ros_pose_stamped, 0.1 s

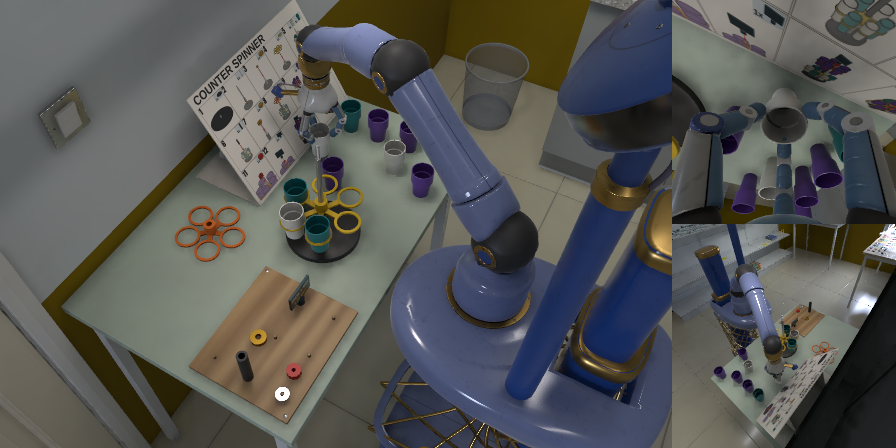R 578 -226 92, 0 0 -100, -9 -100 0, 46, tips 0 -31 146, 27 15 146, -27 16 146. Base. Camera -34 688 1156, 32 -52 -79, -86 -50 -2
pose: {position: {x: 0.5779, y: -0.2261, z: 0.0918}, orientation: {x: 0.999, y: -0.046, z: 0.002, w: 0.001}}
gripper: {position: 0.0462}
thumb: {thumb_x: 0.0000, thumb_y: -0.0306, thumb_z: 0.1464}
index: {index_x: 0.0272, index_y: 0.0154, index_z: 0.1462}
middle: {middle_x: -0.0270, middle_y: 0.0160, middle_z: 0.1463}
base: {forward: 0.0000, left: 0.0000, turn_left: 0.000}

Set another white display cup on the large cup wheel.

pose: {position: {x: 0.5610, y: -0.2136, z: 0.1349}, orientation: {x: 1.000, y: -0.021, z: 0.002, w: 0.000}}
gripper: {position: 0.0312}
thumb: {thumb_x: 0.0000, thumb_y: -0.0239, thumb_z: 0.1445}
index: {index_x: 0.0165, index_y: 0.0099, index_z: 0.1426}
middle: {middle_x: -0.0163, middle_y: 0.0102, middle_z: 0.1428}
base: {forward: 0.0000, left: -0.0001, turn_left: 0.000}
